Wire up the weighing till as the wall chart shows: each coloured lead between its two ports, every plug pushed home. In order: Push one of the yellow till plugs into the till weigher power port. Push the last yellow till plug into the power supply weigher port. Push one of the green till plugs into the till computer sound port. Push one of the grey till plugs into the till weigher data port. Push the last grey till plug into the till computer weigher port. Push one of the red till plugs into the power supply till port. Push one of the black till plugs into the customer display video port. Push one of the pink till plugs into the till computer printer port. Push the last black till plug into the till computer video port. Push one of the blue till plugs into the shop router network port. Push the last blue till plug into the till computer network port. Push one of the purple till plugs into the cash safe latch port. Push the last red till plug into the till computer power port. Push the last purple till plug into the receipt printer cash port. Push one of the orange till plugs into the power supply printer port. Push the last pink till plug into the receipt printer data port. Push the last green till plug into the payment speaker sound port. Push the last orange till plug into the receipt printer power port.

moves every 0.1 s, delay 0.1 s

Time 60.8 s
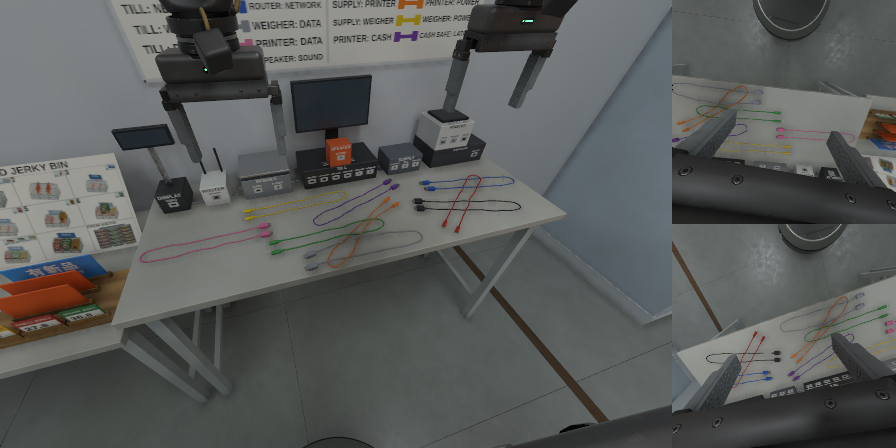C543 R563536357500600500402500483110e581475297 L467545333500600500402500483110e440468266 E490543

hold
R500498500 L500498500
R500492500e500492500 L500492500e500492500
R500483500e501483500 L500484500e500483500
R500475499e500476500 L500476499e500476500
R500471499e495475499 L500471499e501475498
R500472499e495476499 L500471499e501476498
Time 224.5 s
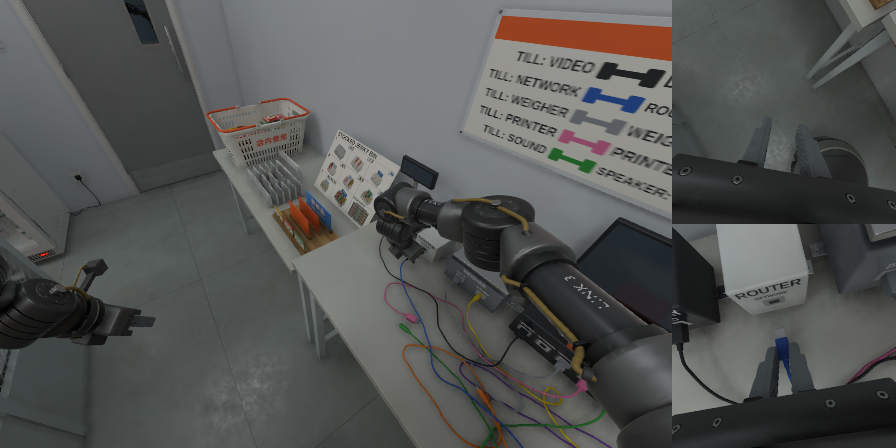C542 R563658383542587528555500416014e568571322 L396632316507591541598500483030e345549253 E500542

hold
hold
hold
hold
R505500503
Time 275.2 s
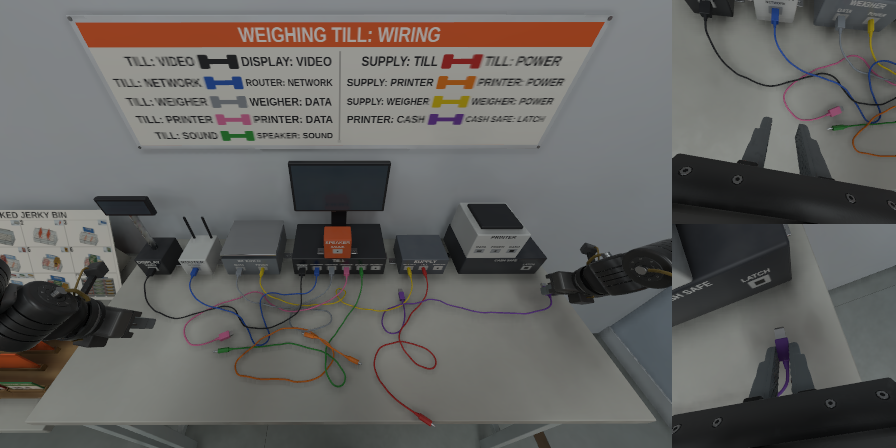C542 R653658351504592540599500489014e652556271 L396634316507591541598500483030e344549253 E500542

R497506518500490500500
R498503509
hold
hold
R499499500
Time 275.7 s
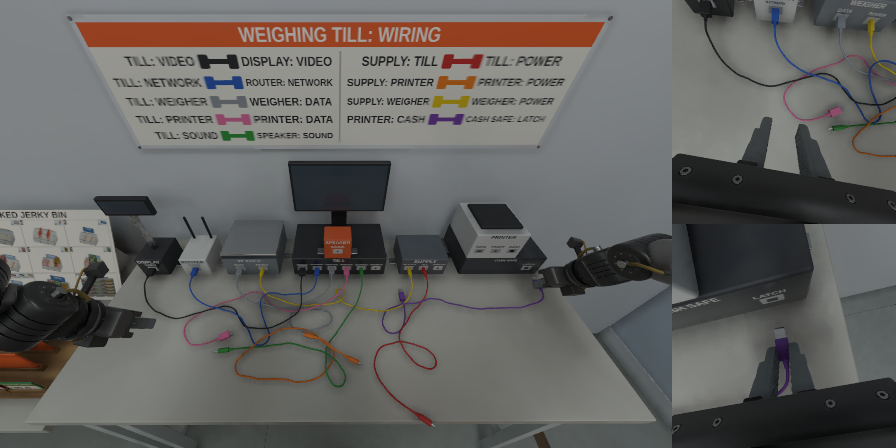C542 R652660357500591540600500500014e648559279 L396634316507591541598500483030e345549253 E500542

hold
R500499503
R500500508
R499501513
R499501517
R500500516
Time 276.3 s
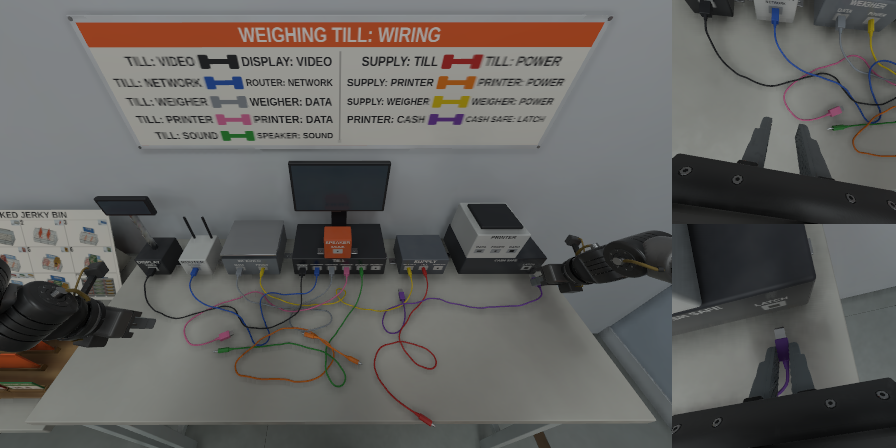C542 R652660360500591540600500500014e646560281 L396634316507591541598500483030e344549253 E500542

R500499512
R500499508
R500500507
R500500506
R500500506
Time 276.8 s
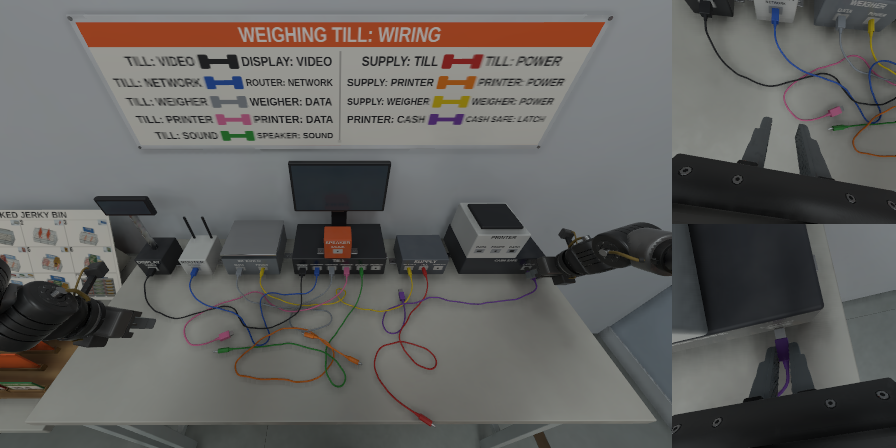C542 R652660366500591540600500500014e642561286 L396634316507591541598500483030e345549253 E500542

R500499506
R500500508
R500500510
R500500512
R500500513
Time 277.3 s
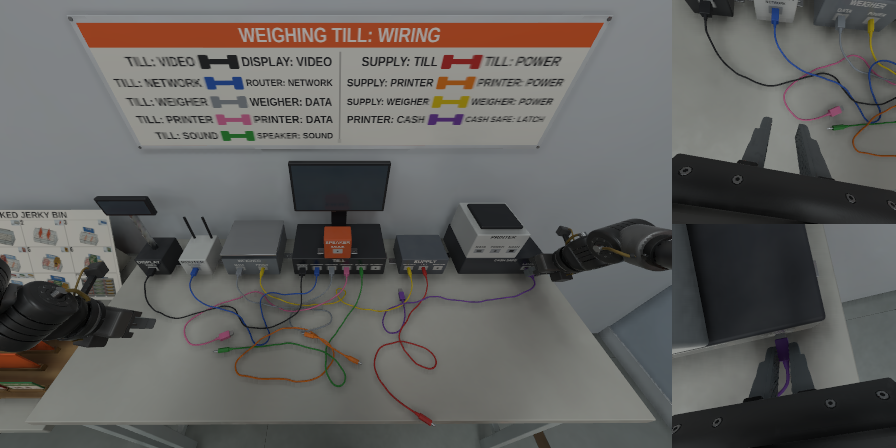C542 R652660369500592540600500500014e640562289 L396634316507591541598500483030e345549253 E500542

R500500515502500499500
R500500515
hold
R499500510
R499500505 L500501502
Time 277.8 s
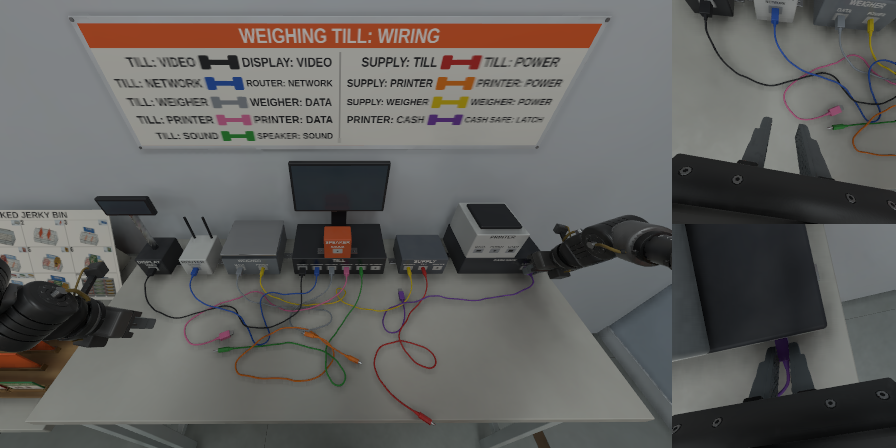C542 R652660371500592539600500500014e638563293 L396634316507591542598500483030e345549254 E500542

R499500502
R499500500
R499500499 L500500501
R499499499
hold
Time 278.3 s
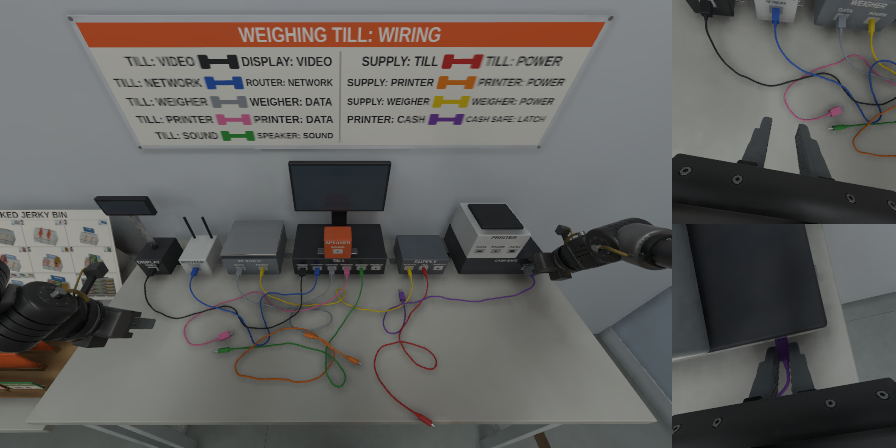C542 R652660369501591540600499499014e640562289 L396634316507591541598500483030e344549253 E500542

R499499499 L501500500
hold
L500500500
R499499498500500501511
hold
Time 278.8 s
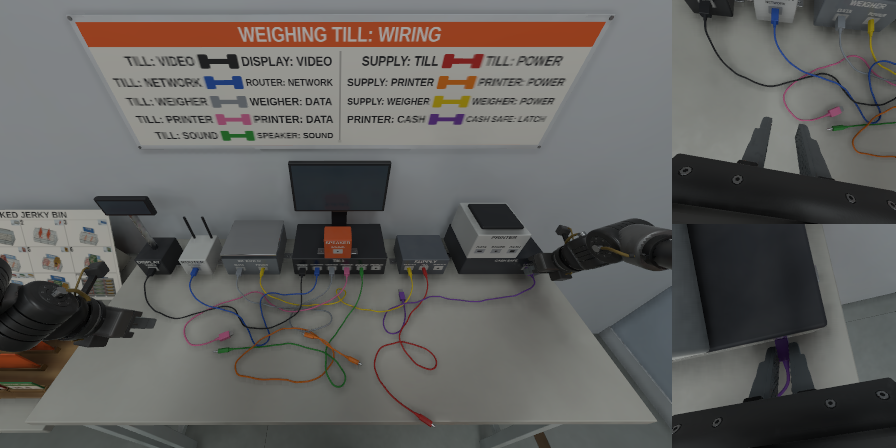C542 R652660369501591541600499500014e640562289 L396634316507591541598500483030e344549253 E500542

R499499499 L499500499
hold
R500500500
R500497496
R500491492
